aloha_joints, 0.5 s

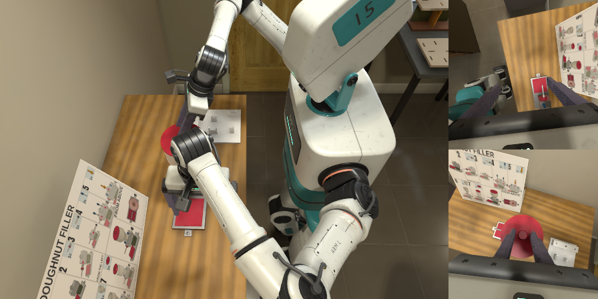R joints 131 25 -102 108 -77 79 76, 459 -55 1146, 41 4 -91, 8 -100 -1, 41. L joints 127 48 -97 107 -60 102 -35, 387 212 1147, 0 0 -100, 99 -10 0, 128. Torso joints 380. Base. Camera 318 564 1864, 2 -60 -80, -100 3 -4
[2.213, 0.836, -1.700, 1.872, -1.053, 1.777, -0.611, 1.00, 2.281, 0.440, -1.773, 1.880, -1.340, 1.381, 1.323, 0.32, 0.380, 0.000, 0.000, 0.000]

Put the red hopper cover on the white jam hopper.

[2.214, 0.835, -1.699, 1.871, -1.052, 1.778, -0.611, 1.00, 2.331, 0.649, -1.730, 1.966, -1.236, 1.503, 1.205, 0.61, 0.380, 0.000, 0.000, 0.000]
